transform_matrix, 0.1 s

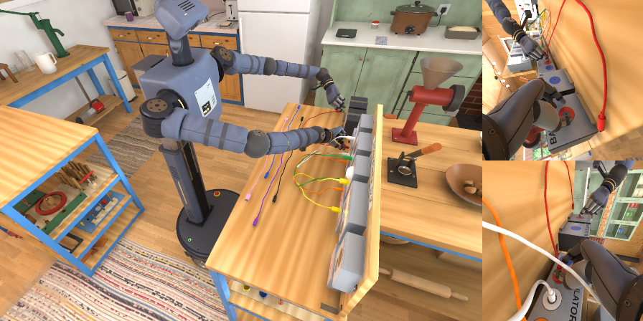R 663 216 916, 76 13 -63, -17 99 0, 0, tips 20 38 123, 17 58 125, 6 45 63, -10 43 56, -22 41 51. L 624 523 921, 81 -2 -58, 2 100 0, 14, tips 15 -27 125, 16 -67 126, 6 -44 74, -10 -40 66, -21 -39 60. Base. Camera 603 -727 1691, -32 64 -70, 92 38 -7
right matrix: -0.624 -0.171 0.762 0.663 -0.106 0.985 0.134 0.216 -0.774 0.003 -0.633 0.916; gripper: 0.000; thumb: 0.020 0.038 0.123; index: 0.017 0.058 0.125; middle: 0.006 0.045 0.063; ring: -0.010 0.043 0.056; little: -0.022 0.041 0.051
left matrix: -0.584 0.020 0.811 0.624 0.010 1.000 -0.017 0.523 -0.812 -0.002 -0.584 0.921; gripper: 0.014; thumb: 0.015 -0.027 0.125; index: 0.016 -0.067 0.126; middle: 0.006 -0.044 0.074; ring: -0.010 -0.040 0.066; little: -0.021 -0.039 0.060
base: 0.000 0.000 0.000

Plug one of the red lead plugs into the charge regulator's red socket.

right matrix: -0.628 -0.197 0.753 0.676 -0.123 0.980 0.154 0.209 -0.768 0.004 -0.640 0.915; thumb: 0.020 0.067 0.108; index: 0.022 0.026 0.107; ring: -0.010 0.042 0.056; little: -0.021 0.041 0.051
left matrix: -0.586 0.020 0.810 0.627 0.010 1.000 -0.017 0.523 -0.810 -0.002 -0.586 0.920; gripper: 0.013; thumb: 0.015 -0.026 0.124; index: 0.015 -0.067 0.126; ring: -0.010 -0.040 0.067
